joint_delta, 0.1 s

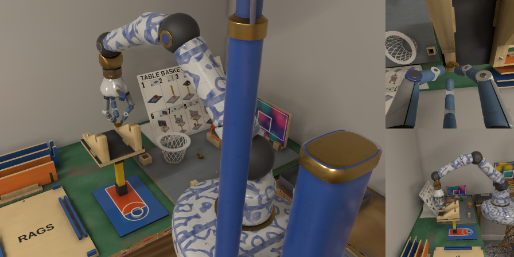R joints -19 36 -5 79 3 66 -41, 575 143 1041, -1 -1 -100, 57 82 -1, 21, tips 0 -19 146, 16 10 146, -16 9 146. Torso joints 584. Base. Camera -461 493 1657, 72 -45 -53, -52 -85 1

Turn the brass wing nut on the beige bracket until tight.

R541497570503458496238500t500499500i499499500m500500500 B500500500
